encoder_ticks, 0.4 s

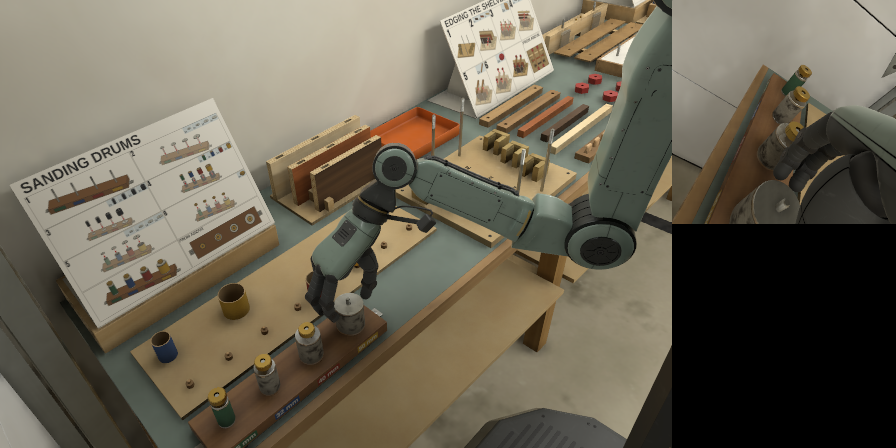R joints -30 -2 114 28 -86 -45, 391 309 90, 0 2 -100, 18 98 2, 56, tips 19 19 148, 30 94 150, 8 94 150, -13 48 80. Torso joints 766. Base. Camera -127 736 815, 60 -49 -63, -68 -72 -9
1703,2029,3345,2368,1071,1540,56,19,19,148,30,94,150,8,94,150,-13,48,80,766,0,0,2048

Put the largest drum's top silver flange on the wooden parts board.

1704,2028,3345,2369,1073,1538,47,19,24,148,30,89,150,8,89,150,-13,48,79,766,0,0,2048
